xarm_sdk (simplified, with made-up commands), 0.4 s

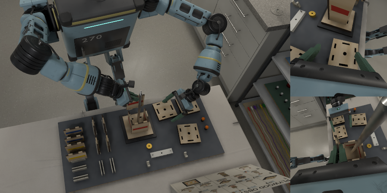R 399 58 219, 4 68 -73, 100 -7 -1, 5. L 441 233 64, -3 -70 -71, -100 4 0, 110. Base. Camera 984 -207 1250, -47 25 -84, 38 92 7
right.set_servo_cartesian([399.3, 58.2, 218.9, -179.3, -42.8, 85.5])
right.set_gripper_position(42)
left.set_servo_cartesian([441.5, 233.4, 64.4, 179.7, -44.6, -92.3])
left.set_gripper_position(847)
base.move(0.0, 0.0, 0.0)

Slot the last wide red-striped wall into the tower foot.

right.set_servo_cartesian([404.1, 61.3, 176.3, -179.3, -42.8, 83.0])
right.set_gripper_position(3)
left.set_servo_cartesian([441.7, 233.0, 64.2, 179.7, -44.6, -92.3])
left.set_gripper_position(850)
